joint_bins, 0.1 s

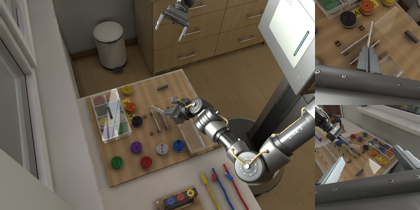R joints 46 81 -88 112 9 22 -138, 468 -329 1012, 54 79 -27, 83 -47 30, 110. L joints 44 21 -85 95 -14 -47 -110, 528 -11 825, 55 -44 -71, -63 -78 0, 2. Torso joints 820. Base. Camera 676 609 1852, -9 -54 -83, -99 16 0

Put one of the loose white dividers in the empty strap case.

128 128 128 128 128 128 128 255 125 125 122 133 146 110 127 1 128 128 128 128
